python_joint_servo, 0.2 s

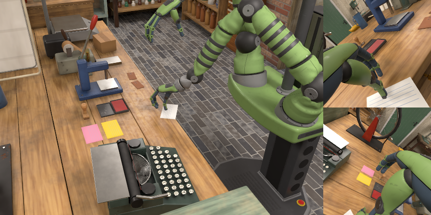R joints -23 4 6 105 -43 52 43, 547 -136 439, 0 0 -100, 100 0 0, 118, tips 15 -28 141, 23 110 144, 6 110 144. L joints -65 65 -26 109 18 -23 4, 530 -226 33, 19 -11 -98, -85 49 -22, 30, tips 15 -18 147, 23 -64 144, 6 -63 144. Torso joints 518. Camera 1034 1001 945, -31 -76 -57, -93 38 0
right.servo_j([-0.408, 0.066, 0.097, 1.826, -0.742, 0.916, 0.752])
right.gripper.move(0.118)
right.move_thumb(0.015, -0.028, 0.141)
right.move_index(0.023, 0.110, 0.144)
right.move_middle(0.006, 0.110, 0.144)
left.servo_j([-1.143, 1.126, -0.455, 1.911, 0.315, -0.403, 0.068])
left.gripper.move(0.030)
left.move_thumb(0.015, -0.018, 0.147)
left.move_index(0.023, -0.064, 0.144)
left.move_middle(0.006, -0.063, 0.144)
torso.move(0.518)

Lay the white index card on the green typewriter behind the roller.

right.servo_j([-0.408, 0.067, 0.097, 1.827, -0.742, 0.915, 0.752])
left.servo_j([-1.193, 1.161, -0.445, 2.057, 0.352, -0.779, 0.112])
left.gripper.move(0.026)
left.move_thumb(0.015, -0.020, 0.147)
left.move_index(0.023, -0.061, 0.143)
left.move_middle(0.006, -0.061, 0.143)
